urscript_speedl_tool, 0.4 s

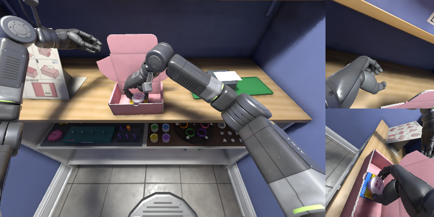R -108 365 386, 3 99 16, -98 0 18, 51, tips 15 15 124, 24 81 126, 6 80 125, -10 43 56, -22 42 51. L -278 209 531, 82 54 20, 23 1 -97, 29, tips 15 -25 125, 21 -69 125, 4 -69 125, -12 -70 122, -27 -71 109. Base. Head 0 40. Camera 1266, 0 76 65, 100 0 0

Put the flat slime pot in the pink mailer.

speedl(in_tool([0.000, 0.000, 0.000, 0.00, 0.00, 0.00]), a=5) # right
rq_move(117) # right
set_thumb([-0.001, -0.035, 0.004]) # right
set_index([0.002, 0.019, 0.001]) # right
set_middle([0.000, 0.021, 0.005]) # right
set_ring([0.000, 0.000, 0.000]) # right
set_little([0.000, 0.000, 0.000]) # right
speedl(in_tool([-0.022, 0.007, 0.017, 0.00, 0.00, 0.00]), a=5) # left
rq_move(178) # left
set_thumb([0.000, 0.000, 0.000]) # left
set_index([0.000, 0.000, 0.000]) # left
set_middle([0.000, 0.000, 0.000]) # left
set_ring([0.000, 0.000, 0.000]) # left
set_little([0.000, 0.000, 0.000]) # left
set_base([0.000, 0.000, 0.000])
set_head([0.00, 0.00])
